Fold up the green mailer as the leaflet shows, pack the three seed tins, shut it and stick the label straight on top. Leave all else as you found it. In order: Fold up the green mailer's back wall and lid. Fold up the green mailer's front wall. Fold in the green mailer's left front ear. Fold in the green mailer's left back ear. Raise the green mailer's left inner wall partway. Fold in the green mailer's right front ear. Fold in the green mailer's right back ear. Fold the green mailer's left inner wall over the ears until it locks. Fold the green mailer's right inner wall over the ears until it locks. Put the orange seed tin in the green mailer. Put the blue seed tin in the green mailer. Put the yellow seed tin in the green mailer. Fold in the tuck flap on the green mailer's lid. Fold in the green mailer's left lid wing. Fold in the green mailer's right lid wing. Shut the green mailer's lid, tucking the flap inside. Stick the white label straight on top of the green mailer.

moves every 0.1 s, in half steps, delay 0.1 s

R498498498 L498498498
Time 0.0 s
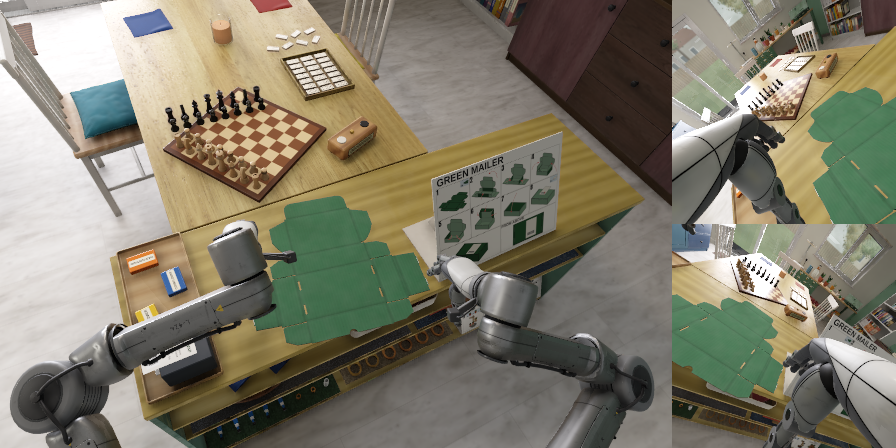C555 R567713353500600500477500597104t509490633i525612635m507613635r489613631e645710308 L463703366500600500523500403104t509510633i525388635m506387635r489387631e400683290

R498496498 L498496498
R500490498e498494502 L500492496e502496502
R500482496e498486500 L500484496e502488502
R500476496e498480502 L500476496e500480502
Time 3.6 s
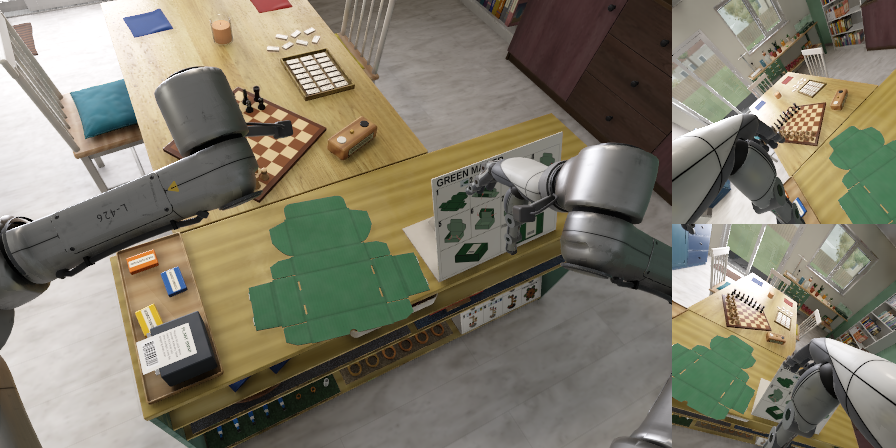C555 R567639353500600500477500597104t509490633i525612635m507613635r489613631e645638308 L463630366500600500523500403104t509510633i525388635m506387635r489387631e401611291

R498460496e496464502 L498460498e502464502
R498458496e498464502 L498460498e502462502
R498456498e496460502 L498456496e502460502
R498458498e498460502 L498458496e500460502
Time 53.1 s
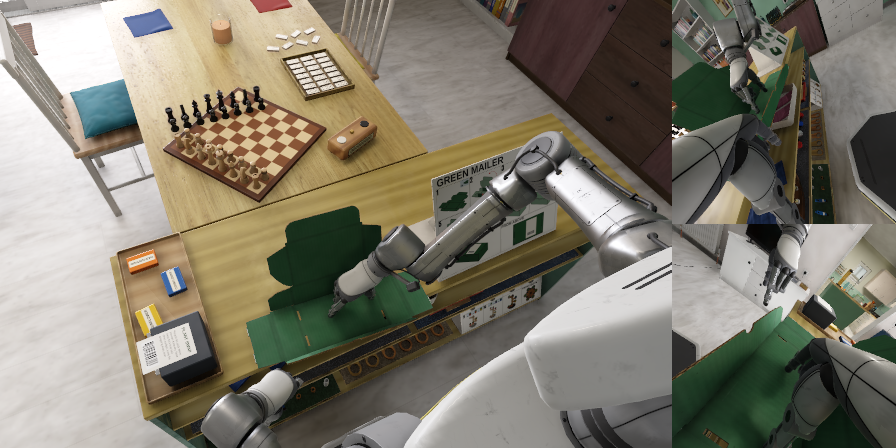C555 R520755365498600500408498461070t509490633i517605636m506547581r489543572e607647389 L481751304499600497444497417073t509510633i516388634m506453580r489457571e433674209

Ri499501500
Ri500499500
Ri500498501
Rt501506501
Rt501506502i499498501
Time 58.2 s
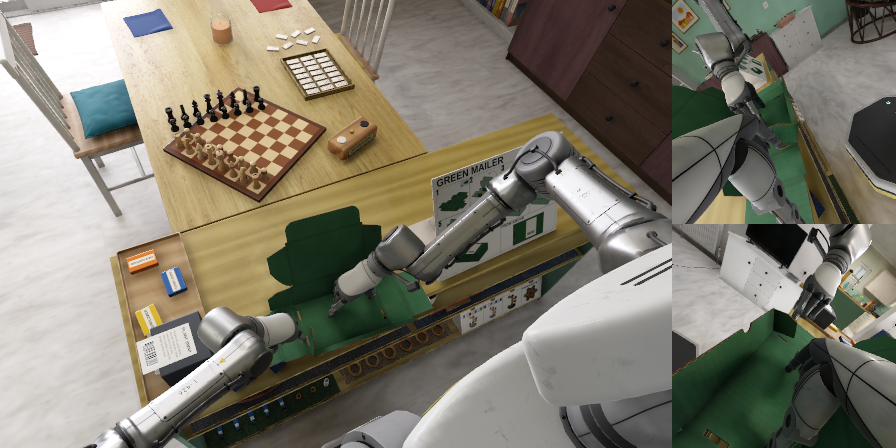C555 R520755364498600499408498461071t509489632i517605636m506547581r489543572e607647389 L478748332498600498417497444070t509510633i516394636m506453580r489457571e418667249

L448508517502464501500
L449508527501462503500
L455506534499462502500
L460504541500460500500
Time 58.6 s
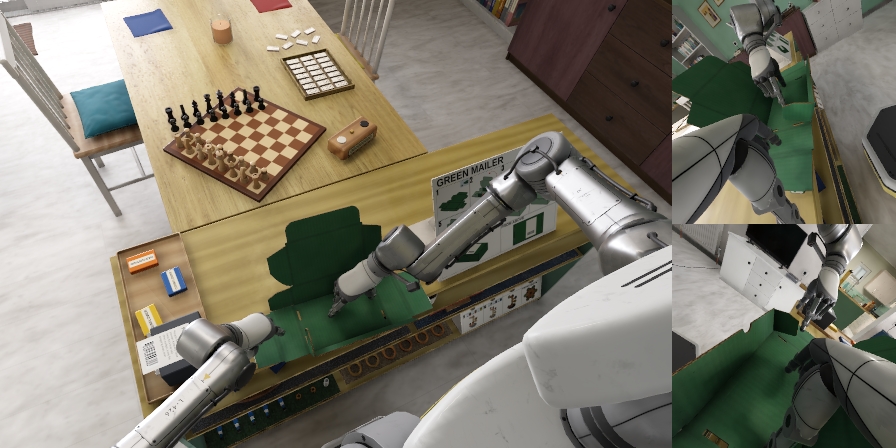C555 R520755364498600499408498461071t509489632i517604636m506547581r489543572e607647389 L467749334498600497435497424073t509510633i516388634m506453580r489457571e420669241

Ri500495501 L468502549502462501500
L471502555501464503500
Ri500496500 L476502568501474503500
L483502576
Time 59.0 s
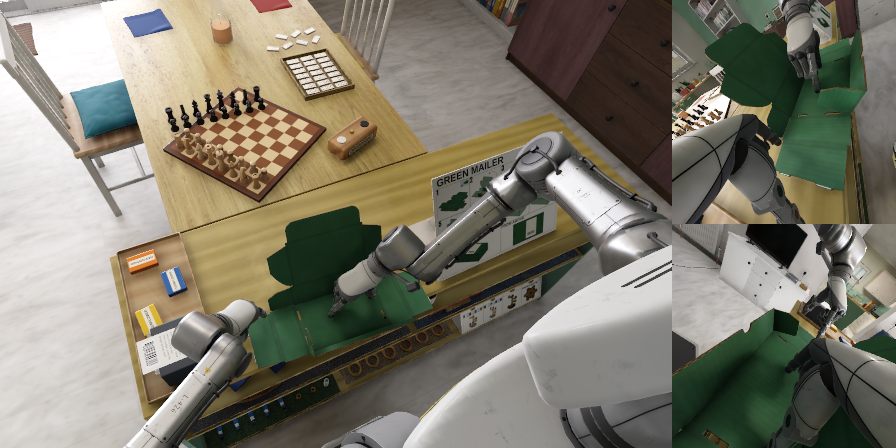C555 R520755364498600499408497461071t509489632i517604636m506547581r489543572e607647389 L459750344499600497458497409073t509510633i516388634m506453580r489457571e425676242

Ri500497500 L499502566502512501500
L514502549500530500500
Ri500496501 L522502528500538500500
Ri500495501 L525500508502536501500
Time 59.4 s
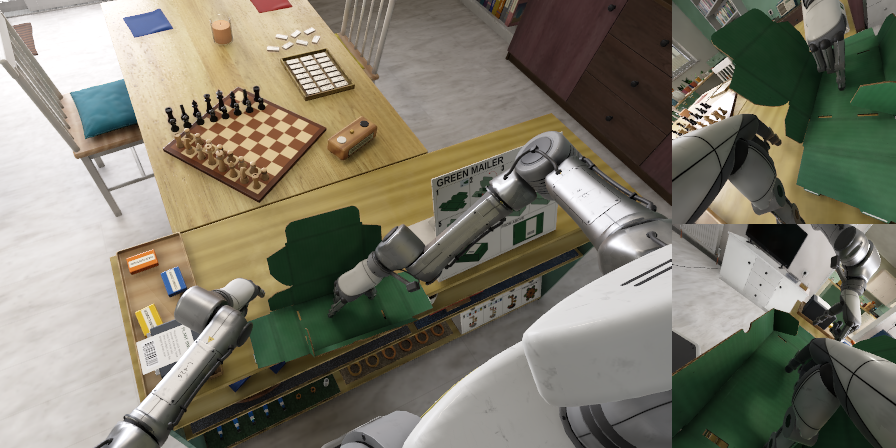C555 R520755364498600499408498461071t509489632i517605636m506547581r489543572e607647389 L458751357499600497454497412073t509510633i516388634m506453580r489457571e425675255

Ri500494501 L523498475502528501500
L520494454500518500500
Ri500493501 L526490446498510499500
Ri500493502 L533490449
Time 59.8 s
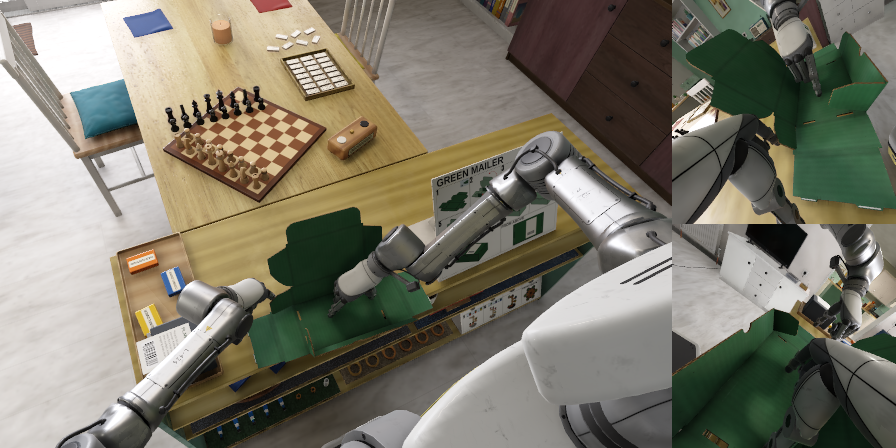C555 R520755364498600499408498461071t509489632i517605636m506547581r489543572e607647389 L462750354498600498436497423074t509510633i516387634m506453580r489457571e422671258

L545490462500496500500
L551490473500490500500
L557494483500484500500
Ri500494501 L561496494500482500500
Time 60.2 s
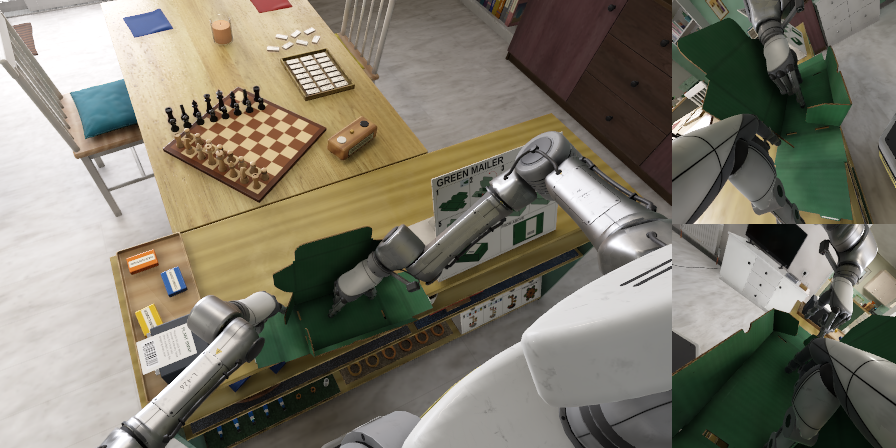C555 R520755364498600499408497461071t509489632i516604636m506547581r489543572e607647389 L469749346498600498437497422073t509510633i516388634m506453580r489457571e424674250

Ri500495501 L562500505500480500500i501499500
L557504516500482500500
Ri500496500 L543510525500488500500
L526514533
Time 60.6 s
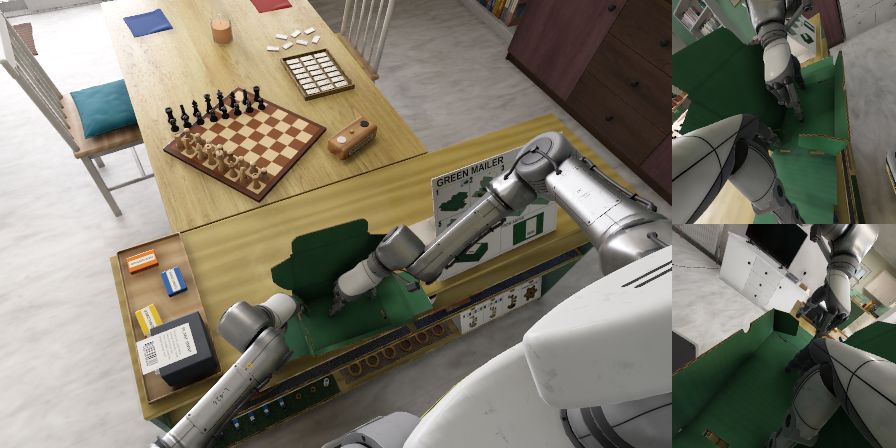C555 R520755364498600499408497461071t509489632i516604636m506547581r489543572e607647389 L482748346499600497449497414073t509510633i516389635m506453580r489457571e434684248

Ri500497500 L518514535
L516512532i501498499
Ri500496501 L510506520
Ri500495501 L504502506i500498499
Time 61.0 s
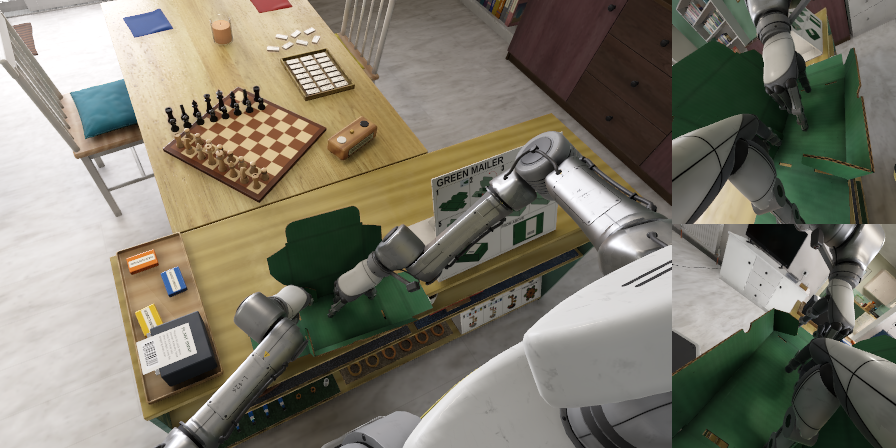C555 R520755364498600499408498461071t509489632i516605636m506547581r489543572e607647389 L487751353499600497451497413073t509510633i517389635m506453580r489457571e439688254

Ri500494501 Li500496499
Li499494498
Ri500493502
Li499495498
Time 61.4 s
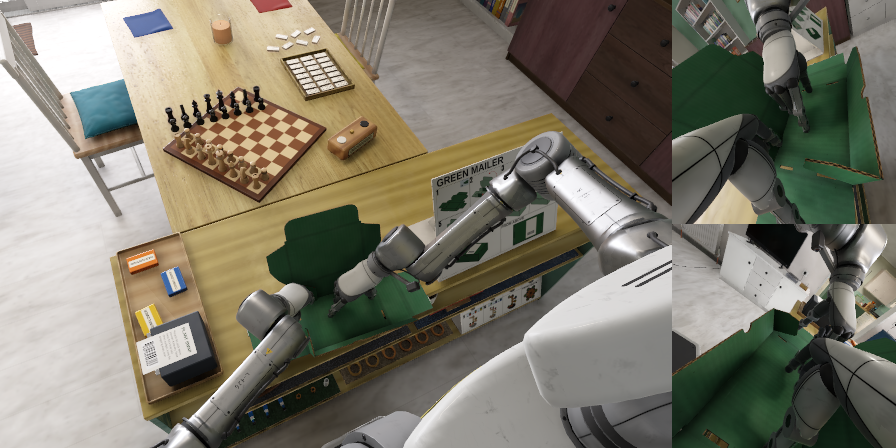C555 R520755364498600499408498461071t509489632i516605636m507547581r489543572e607647389 L487752354499600497451497413072t509510633i517390635m506453580r489457571e439688255

hold
hold
Ri500494501 Li499498499
Ri500495501
Li499498499
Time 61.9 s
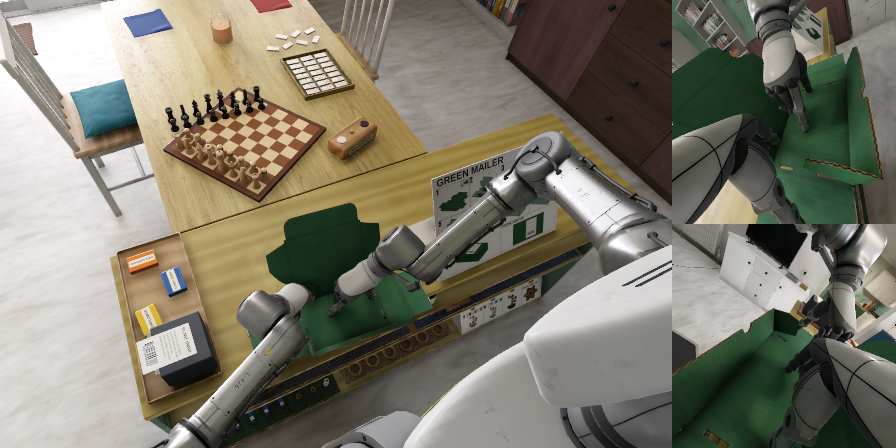C555 R520755364498600499408498461071t509489632i516604636m507547581r489543572e607647389 L487752354499600497451497413074t509510633i516388634m506453580r489457571e439688255

Ri500496500
Ri500497500 Li500498499
hold
hold
Ri500496501
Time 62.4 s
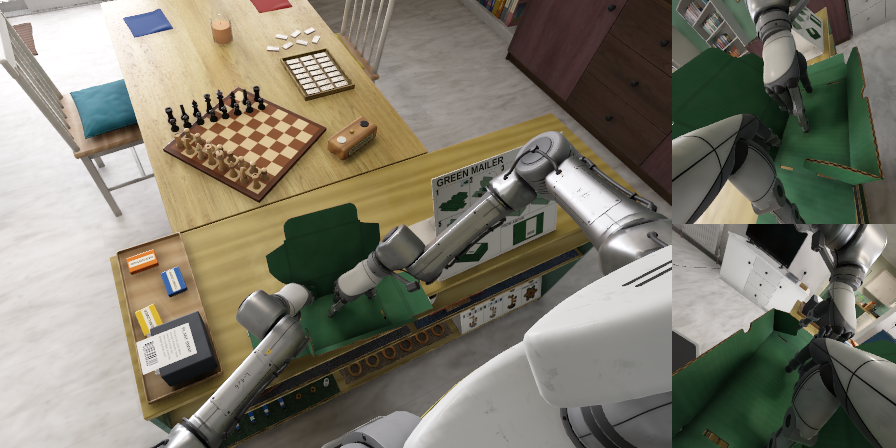C555 R520755364498600499408498461071t509489632i516605636m506547581r489543572e607647389 L487752354499600497451497413072t509510633i516390635m506453580r489457571e439688255

Li500495498
Ri500495501
Li500494498
Ri500494501
Li500494498
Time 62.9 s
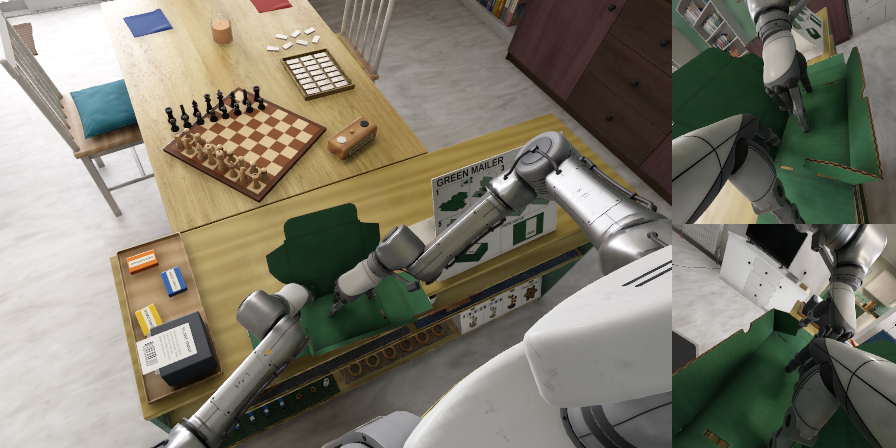C555 R520755364498600499408498461071t509489632i516605636m506547581r489543572e607647389 L487752354499600497451497413073t509510633i516388634m506453580r489457571e439688255

hold
Ri501493501 L495494491
L484482468i500499500
L468474451500502500500i500501500
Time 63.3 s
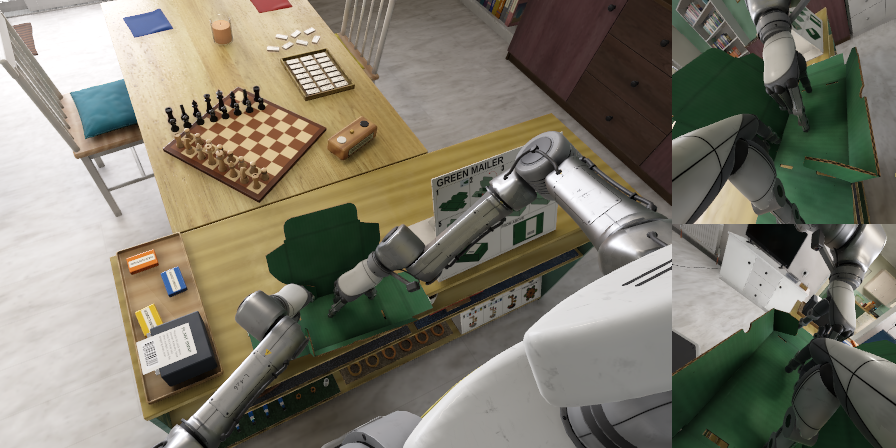C555 R520755364498600499408498461071t509489632i517605636m506547581r489543572e607647389 L487751353499600497451497413075t509510633i516384633m506453580r489457571e439688255

Ri500493502 L448480455500506500500i500502501
L437488470500506500500i500503501
L435498482498500499500
L442504488497490501500
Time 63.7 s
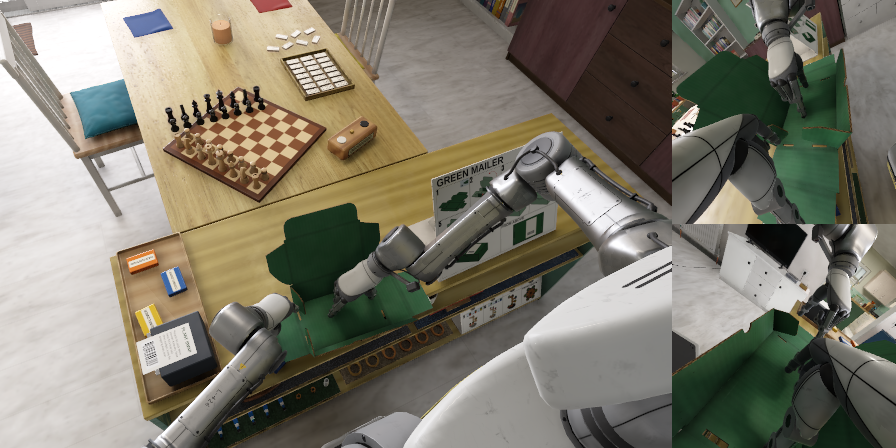C555 R520755364498600499408497461071t509489632i517604636m506547581r489543572e607647389 L476747344498600498448497414074t509510633i517387634m506453580r489457571e430681246

L451506486496478503500
Ri500495501 L461506484496468503500
L466508488495464502500
Ri500496500 L466510501495462502500
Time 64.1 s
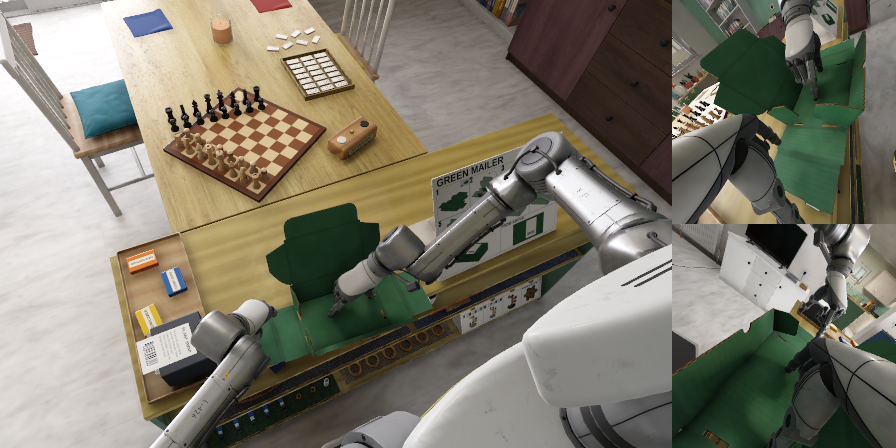C555 R520755364498600499408497461071t509489632i517604636m506547581r489543572e607647389 L466749341498600495464494407074t509510633i517388634m506453580r489457571e429680240

L463512518496462503500
Ri501497500 L469512523497470501500
R505510498 L484514515499484502500
R505506498i500495501 L497514505
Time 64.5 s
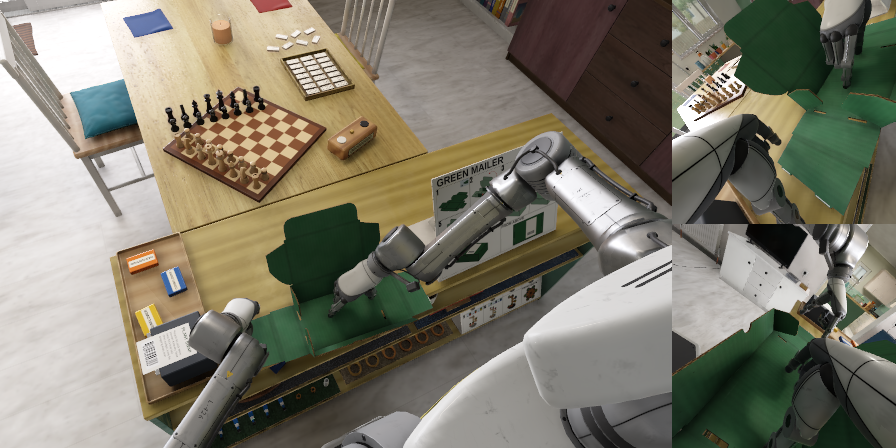C555 R520755364498600499408498461071t509489632i517605636m507547581r489543572e607647389 L459751344500600491487492401074t509510633i517388634m506453580r489457571e435685239

R504504497 L504516497
R504502497i500493502 L506514492
Ri500493502 L507508486
R504502497 L508500479
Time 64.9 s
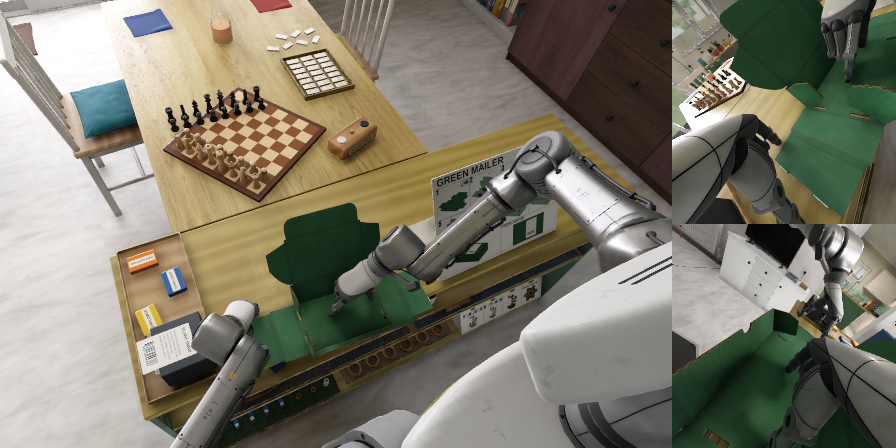C555 R520755364498600499408498461069t509491632i517604636m507547581r489543572e607647389 L459755344499600492487492401074t509510633i516387634m506453580r489457571e437687239

L509498476
L511500477
Ri500497501 L511500477i500502501
R503506499i500498500 L510498480i501503501
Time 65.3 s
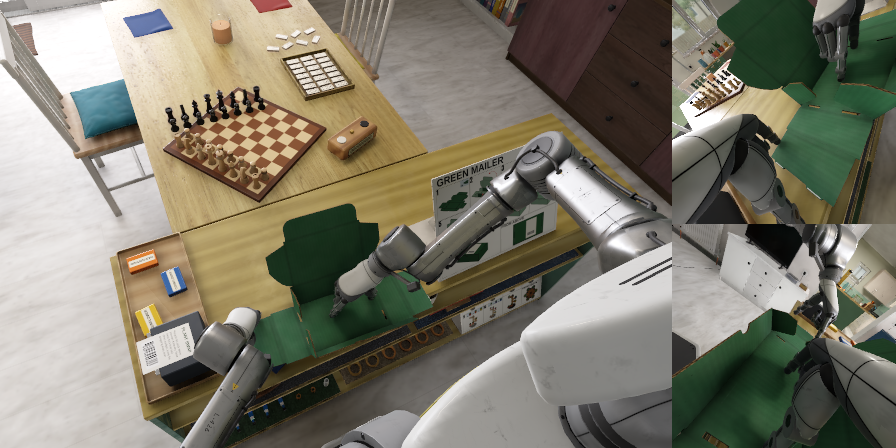C555 R520755364498600499408497461067t509491633i517602637m506547581r489543572e607647389 L461754339499600492488492401075t509510633i515385633m506453580r489457571e438687235

R503512499i499499500 L504492491i501505502
R503516499i499501499 L503484484504502500500i501505502
Ri499505498 L511472450517508497500i501502501
Ri499508498 L517470422527516495500i500499500
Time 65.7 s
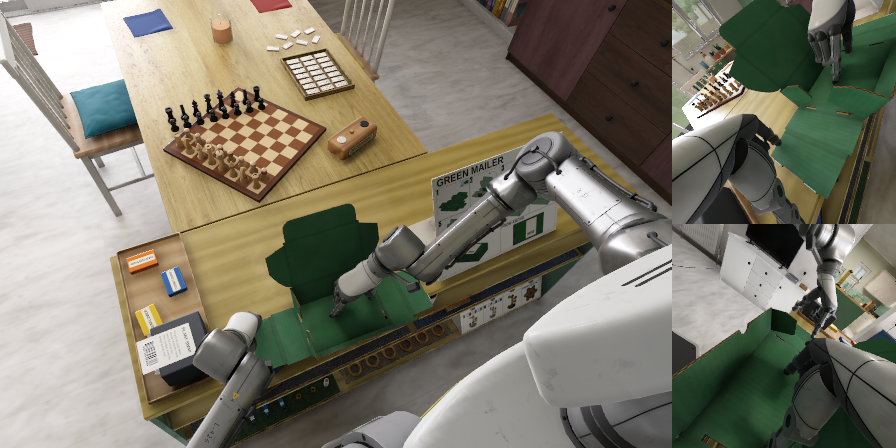C555 R520755364498600499408497461067t509490632i517600638m507547581r489543572e607647389 L462752336499600495486495401073t509510633i516389635m506453580r489457571e438686231

Ri499510497 L509482427528524493500
Ri499511497 L498496444524530492500
Ri499512496 L490506455520532490500
Ri499514495 L489506459520532492500
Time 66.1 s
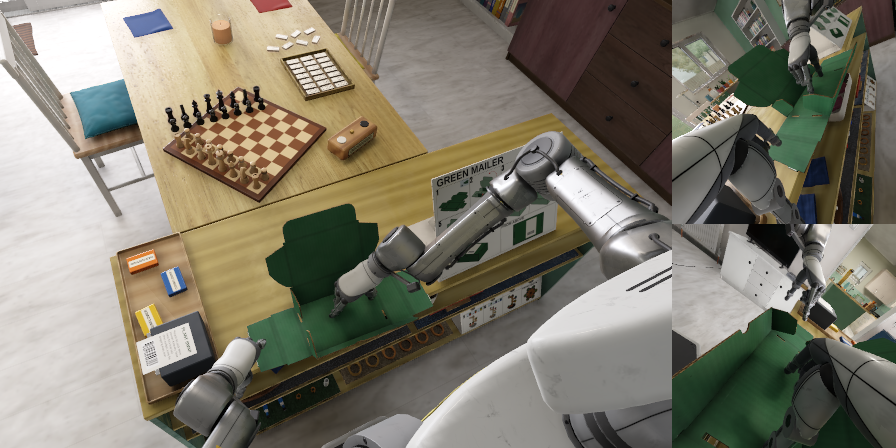C555 R520755364498600500408498461068t509491633i517603637m506547581r489543572e607647389 L464749322505599513469514406073t509510633i516389635m506453580r489457571e435677213

Ri499512496 L490506462520532492500
Ri499511496 L491504467516526494500
Ri499511496 L492500479509516495500
Ri500504498 L496500489504508497500
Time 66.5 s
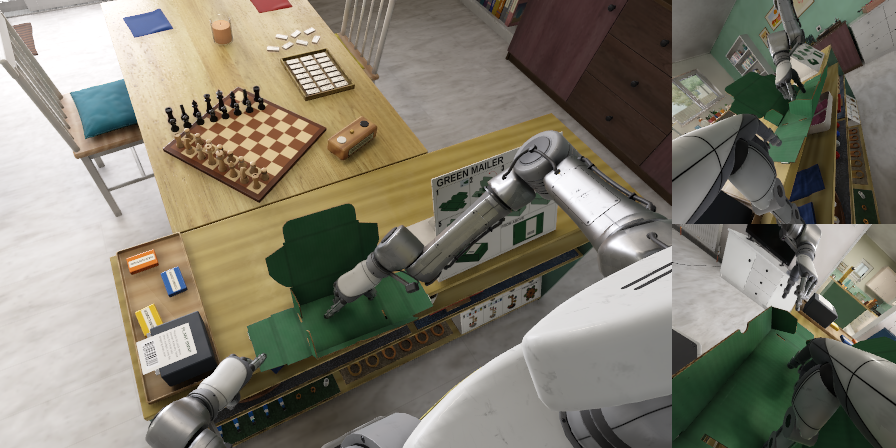C555 R520755364500600500408500461075t509490632i515617632m506547581r489543572e606647389 L462750315513596523452527416073t509510633i516389635m506453580r489457571e423663212

Ri501496502
Ri501494503
hold
Ri501495502
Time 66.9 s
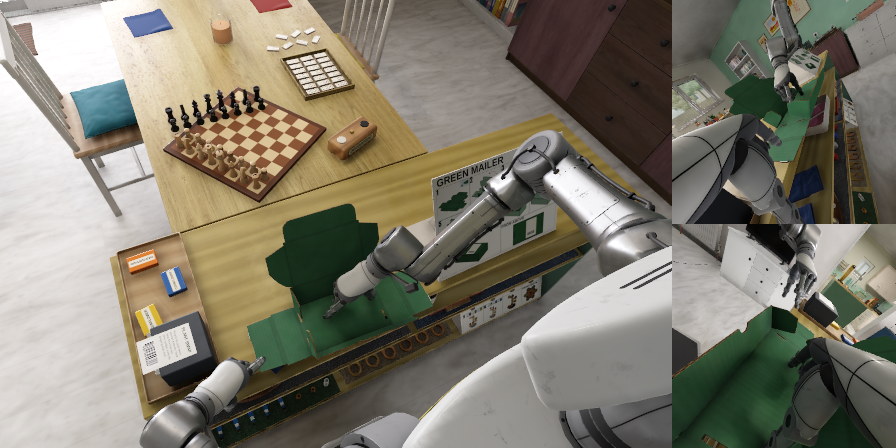C555 R520756364500600500408500461075t509491633i516616633m506547581r489543572e606647389 L461750314514596524451528417073t509510633i516389635m506453580r489457571e421660214

Ri501496502
hold
Ri500496502 L505498503
hold
Ri500495502
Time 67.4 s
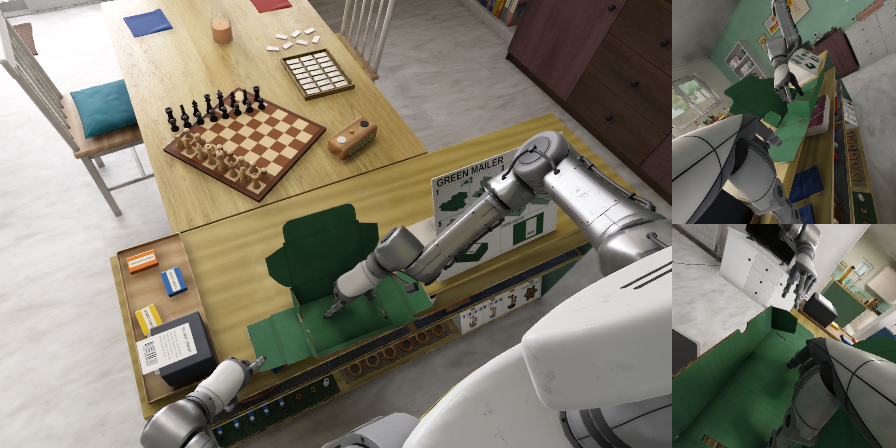C555 R520755364500600500408500461074t509491633i516614634m507547581r489543572e606647389 L462750315515596524451528418073t509510633i516389635m506453580r489457571e421660214

hold
hold
Ri500495502 L489514486513500491500t501496501i500503501
L474530470527500484500t501492501i500506501
L464540463534500481500t502489500i500509500
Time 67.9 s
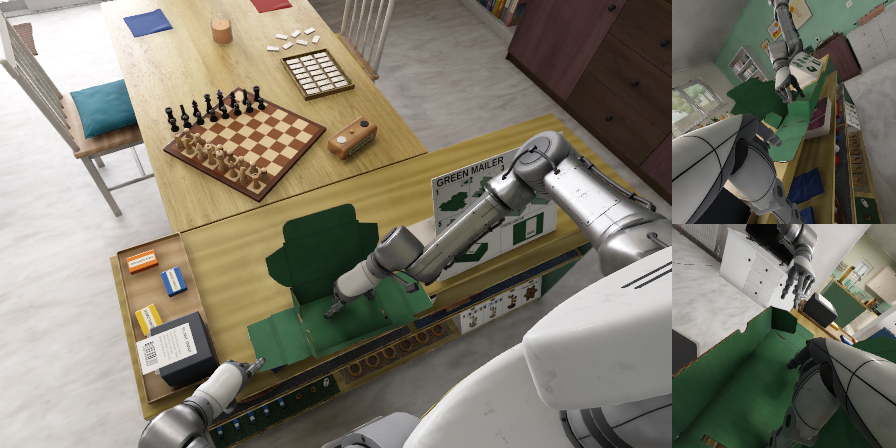C555 R520755364499600500408500461073t509491632i516612634m507547581r489543572e606647389 L460752313518594529452535419070t509508634i516391635m506453580r489457571e420660214

L468542465534502481500t502489500i500510500
L484554479532500480500t500498500i500502500
Ri501497501 L503566493532496480500t500486501i500515501m500500498r500499498
L517570506533494482500t501498500i500502500m500501500r500499500
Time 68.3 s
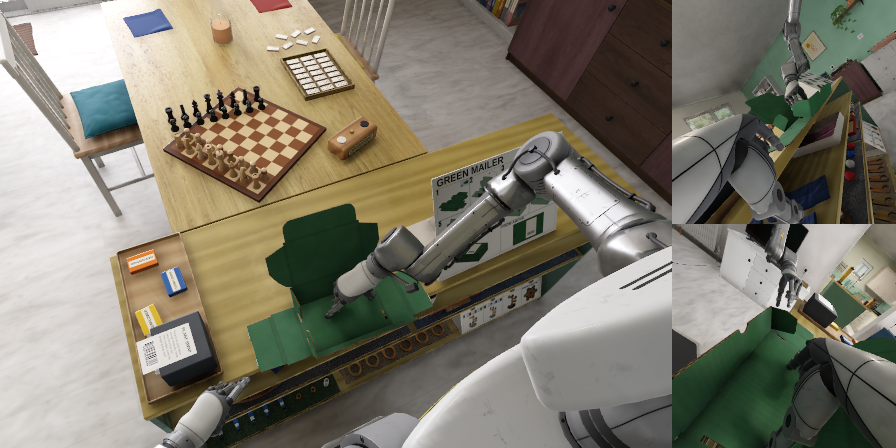C555 R520755364499600500408499461073t509490632i516611635m507547581r489543572e606647389 L455762308531580551459559431055t511498634i516400636m506453580r489457571e421663218

L524564514532494484500t500494500i500504500
L534540521524498487500t500485499i501513499m500500498r500500498
L545516526512500493500t500503499i500498499m500500501r500501500
L546498529m500500501
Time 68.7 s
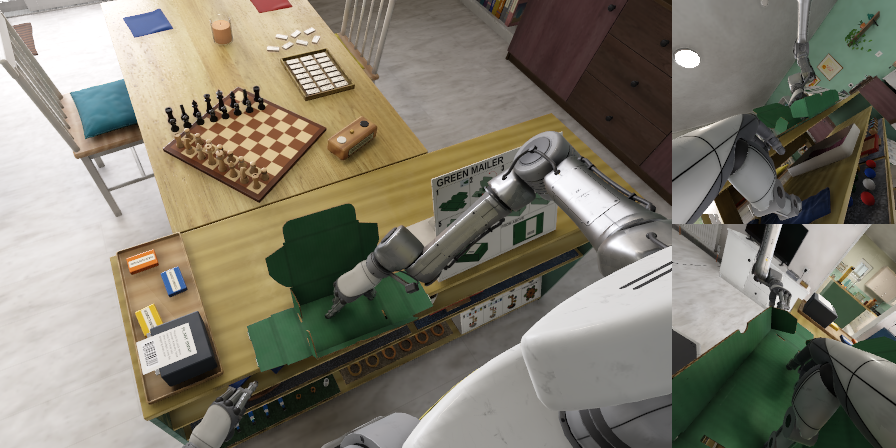C555 R520755364499600500408499461073t509490632i516611635m506547581r489543572e606647389 L460772311538566565468575443042t512489635i517408636m506453580r489456571e434682227

Ri501498501 L542486529
Ri500498501 L523462522499506502500r500500501
L505442518496516503500t500501500
Ri500498501 L495428520491522505500e432434516
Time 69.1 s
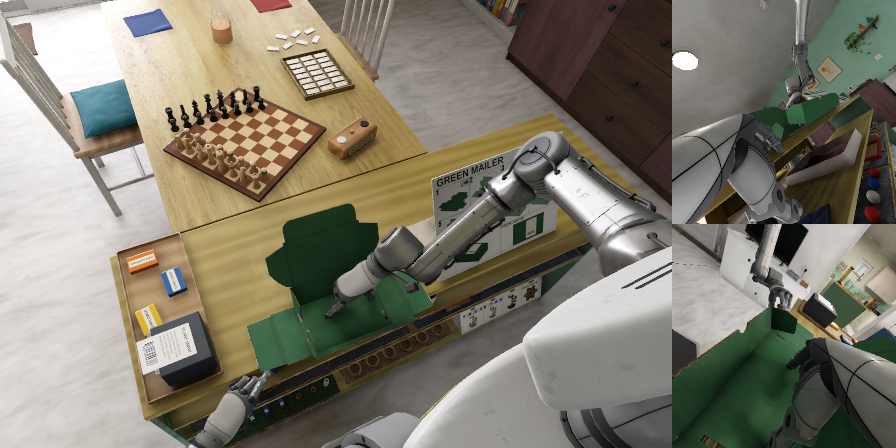C555 R520755364499600500408499461073t509490632i516612634m506547581r489543572e606647389 L467767317540565565466576445050t511495633i517404635m506453580r489457571e435683227

L499424526487528509500
L506424534486532511500i499497500
Ri502498501 L515424543486534511500
L522428551485534513500i499496500
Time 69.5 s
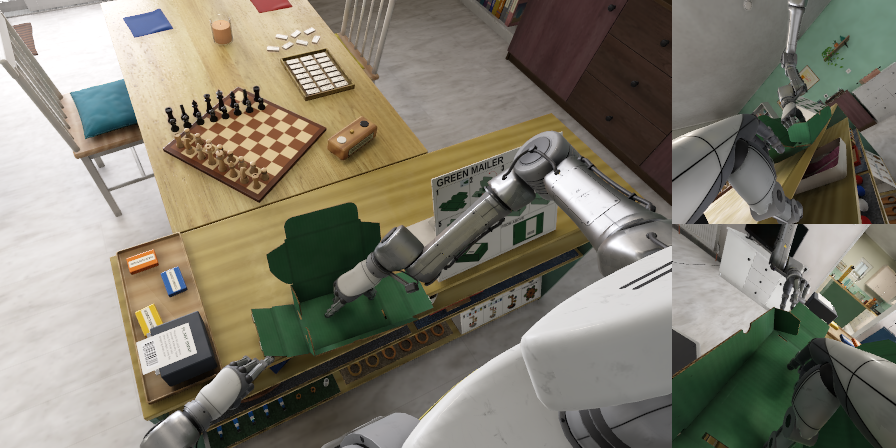C555 R520755364499600500408500462074t509490632i515612634m507547581r489543572e606647389 L468753322547573550450569447049t511495634i517406636m506453580r489457571e421668232

Ri503498501 L528434558487534514500i499496500
L532444562489534515500i499496500
Ri503498501 L537454562489534513500
Ri503498501 L538468556492536512500
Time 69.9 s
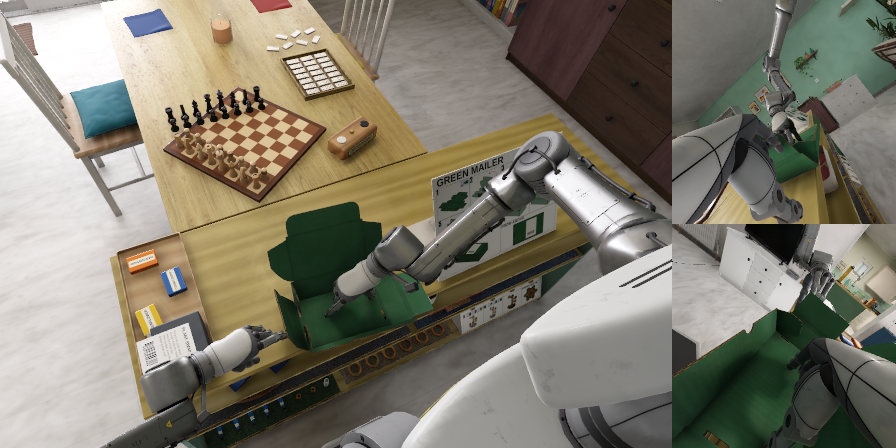C555 R520755365499600500408500462073t509490632i515612634m506547581r489543572e606647389 L474741333548581532432558455050t511495634i516403636m506453580r489457571e412656248

L537480549492532512500
Ri503498501 L536488535495520511500
L533492520497508507500i500498499
Ri503498501 L501488498495502511500
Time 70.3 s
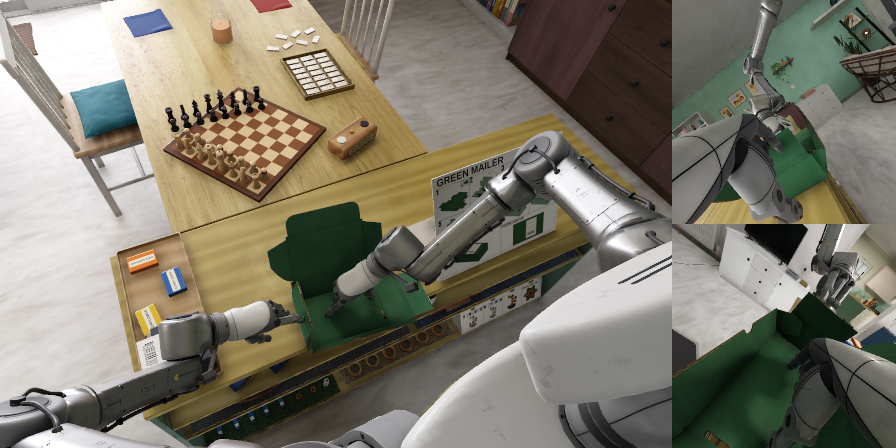C555 R520755365499600500408500462074t509490632i516612634m506547581r489543572e607647389 L481738341547586520421551467051t511495634i516402636m506453580r489457571e411649268

L464478483491500518500
L444468478490500526500
L452462479488500530500i500499500
L478456490487500532500
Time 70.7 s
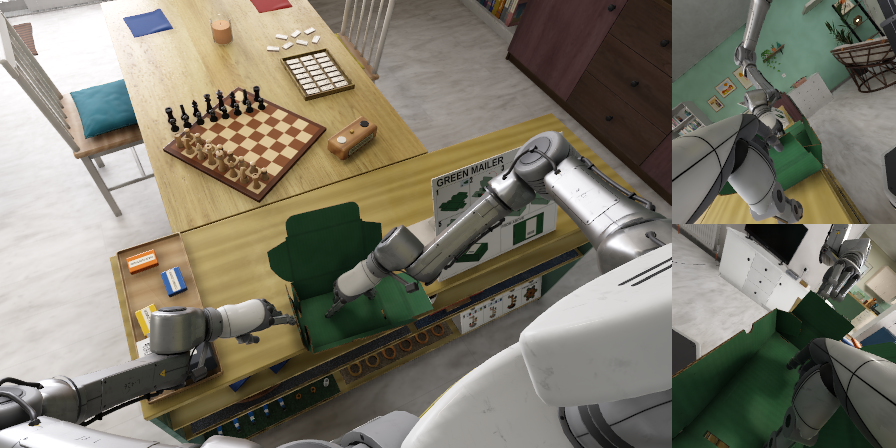C555 R520755365499600500408500462074t509490632i516612634m506547581r489543572e607647389 L473733338534593514414537464051t511495634i516402635m506453580r489457571e408639268

L498458499486500529500i500501500
L507468503491502520500
L505484503495502511500
L503494499
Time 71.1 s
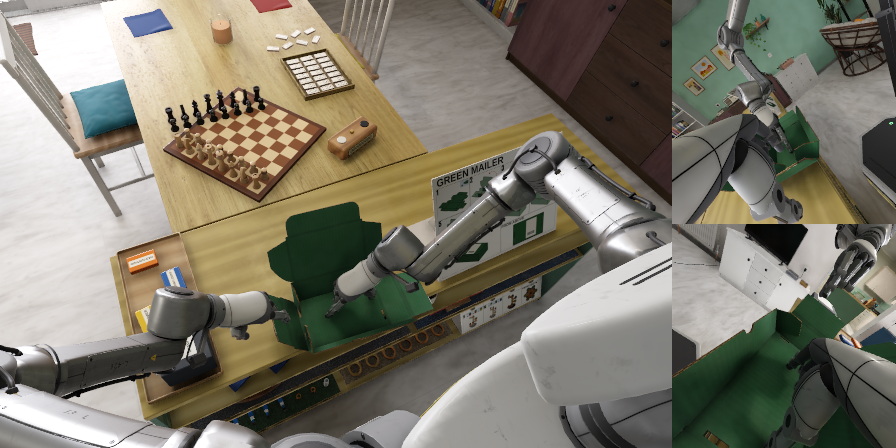C555 R520755365499600500408499462073t509490632i517612634m506547581r489543572e607647389 L471726337517598507409519462051t511495634i516402635m506453580r489457571e405623274

Li500501500
hold
hold
R505500498 L515496505498500504500
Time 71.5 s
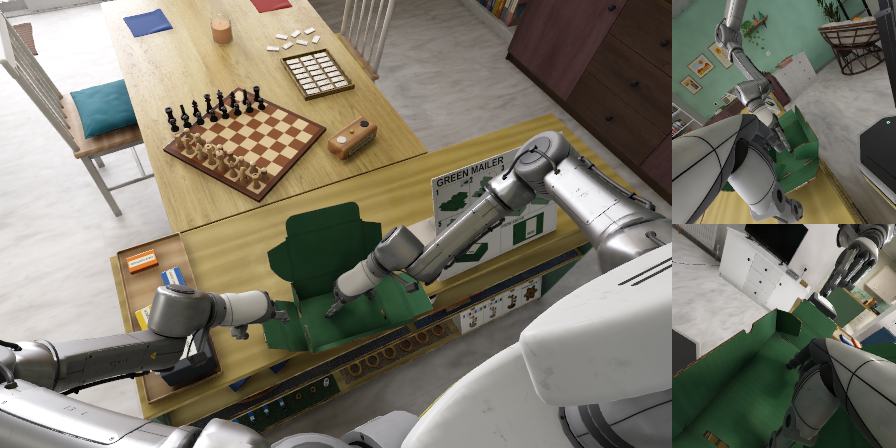C555 R520755365499600500408499462074t509490632i517612634m506547581r489543572e607647389 L471726337516598507409518462050t511495634i516403635m506453580r489457571e405621275

R505486498 L526494510497500507500
R504476497i501498501 L532492513495500511500
R510466498499502502500t500499501i499501500 L534492512497500512500
R538458500499514502500t500497500i498502499 L533492509497500510500
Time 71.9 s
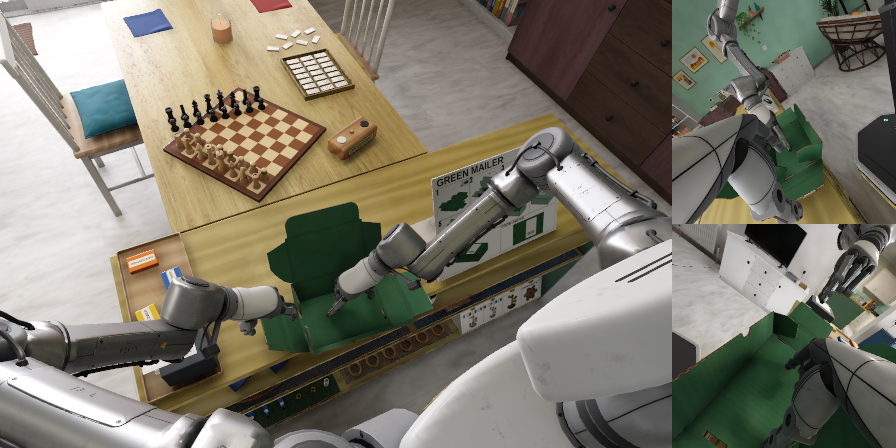C555 R521752365498600499408498462069t509494633i519610635m506547581r489543572e608646389 L475725339511599504408512462050t511495634i516403635m506453580r489457571e407619281

R567450503501528503500t500496500 L531492508496500509500
R588448502499536502500 L531492510495500511500
R590450501499536502500 L538494514497500510500
R578468491499526502500 L556504522505494509500
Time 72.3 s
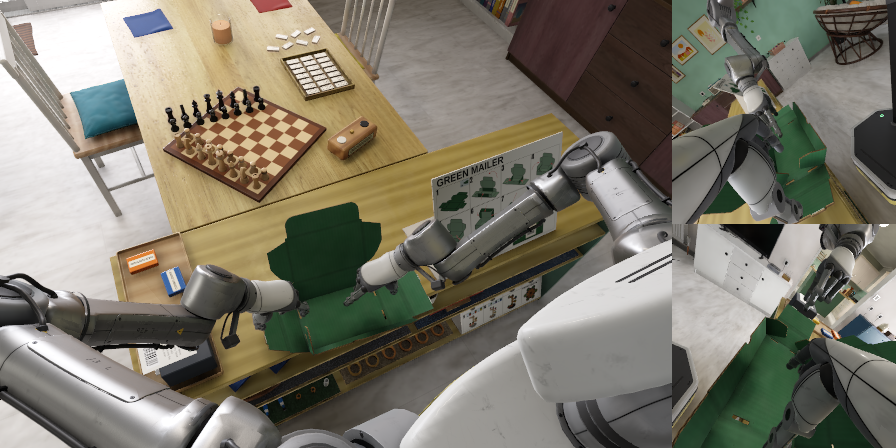C555 R534742365497600500402497480074t509490633i517612634m507547581r489543572e628645387 L481724341504600501408504462050t511495634i516403635m506453580r489457571e410614290

R563488479501516503500 L574516531514488509500
R556498471501512503500e566512463 L581530534518488509500
R557498470499512502500e563508461 L578538537519490507500
R557496470499512502500 L571550541521494508500
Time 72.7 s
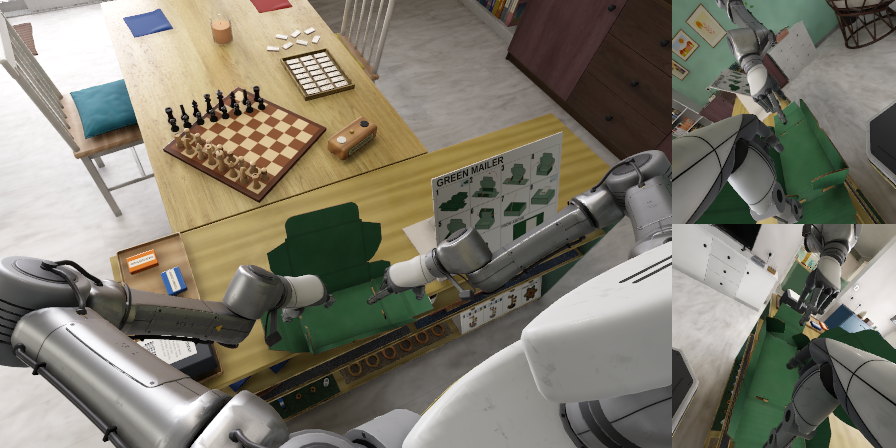C555 R547739361495600500400495493074t509490633i517612634m507547581r489543572e648646378 L496728349497600510411502455050t511495634i516403635m506453580r489457571e416621299

R557498470499512502500 L562562541520496510500
R557498470499510502500 L543576531518498509500
R557498470499510502500 L525584523516500508500
R554498470502510501500 L508576511512500503500
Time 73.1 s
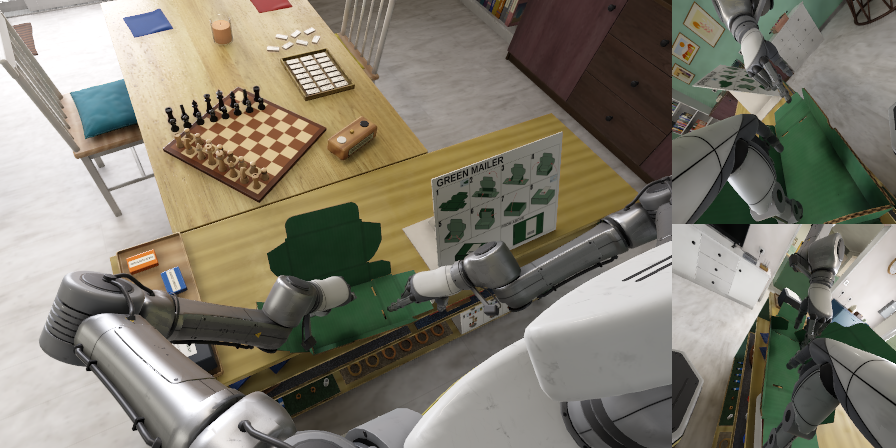C555 R559738356494600500400494501074t509490633i517612634m506547581r489543572e661648368 L507742357491597521412502453050t511495634i516403635m506453580r489457571e425640305

R552498470502512501500 L501558503506500501500
R550502469500512500500 L498540499
R548510465499510497500 L499528497502500501500
R539520465499506497500 L499522497
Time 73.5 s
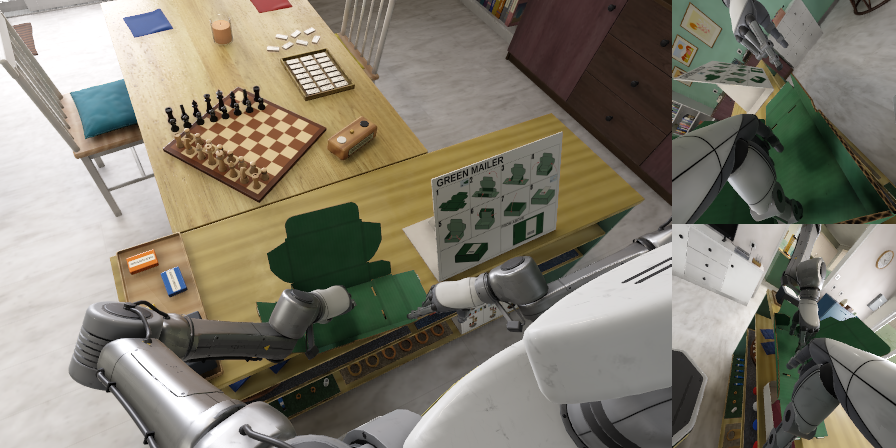C555 R570739349494600501401494509074t509490633i517612634m507547581r489543572e673648356 L507754358490596525411502454050t511495634i516403635m506453580r489457571e429653301

R531524468500506496500 L498520499
R520518476 L496518498
R508510488
Lt500498501i501499501
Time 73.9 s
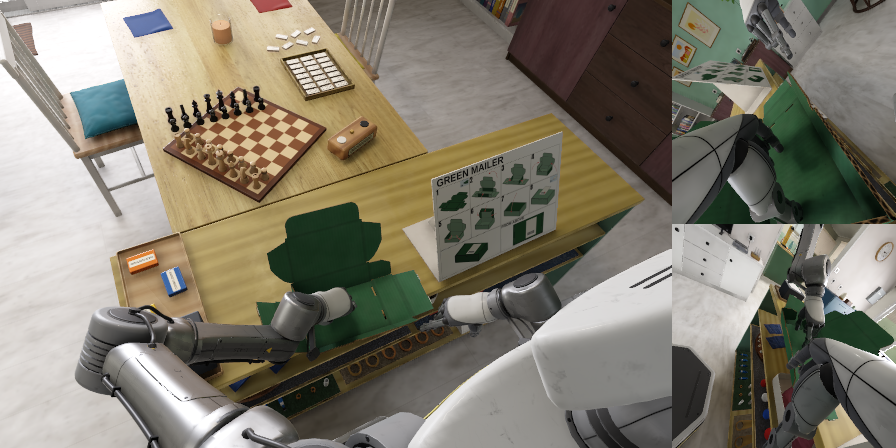C555 R576742344496600501401496513074t509490633i517612634m507547581r489543572e678650349 L508755358489596525411502454052t511496633i516404635m506453580r489457571e430656300

R498500499
L495518497t500497501
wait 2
Li502498500
Lt501497500
R496500500
Lt501496501
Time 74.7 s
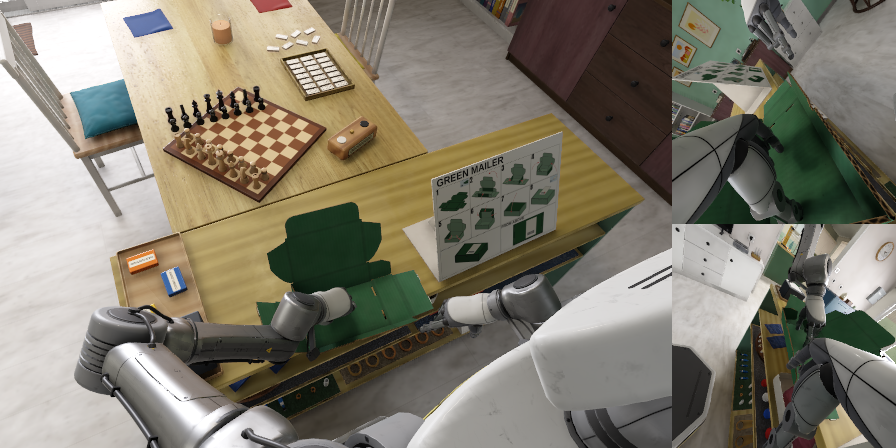C555 R577743344496600501401496513074t509490633i517612634m506547581r489543572e678650349 L508755358489596525411502454051t511496634i516404635m506453580r489457571e430655300

hold
hold
hold
hold
